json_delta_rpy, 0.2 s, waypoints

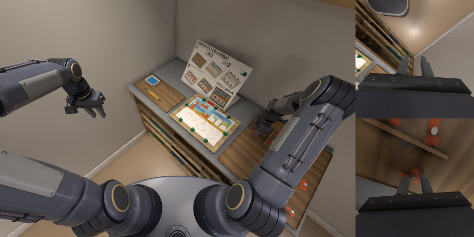R 456 -463 25, 0 0 -100, -95 32 0, 29. L 397 336 273, 0 0 -100, -1 100 0, 30. Base. Head 0 56. Camera 44 0 768, 56 0 -83, 0 -100 0

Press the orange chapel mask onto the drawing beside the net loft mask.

{"right": {"position": {"x": 0.1, "y": -0.3, "z": -4.2}, "rotation": {"roll": 0.0, "pitch": -0.1, "yaw": 0.0}, "grip": 0.00}, "left": {"position": {"x": -0.1, "y": -0.1, "z": 0.0}}, "base": {"forward": -0.2, "left": -0.4, "turn_left": 0.1}, "head": {"pan": 0.9, "tilt": -0.1}}
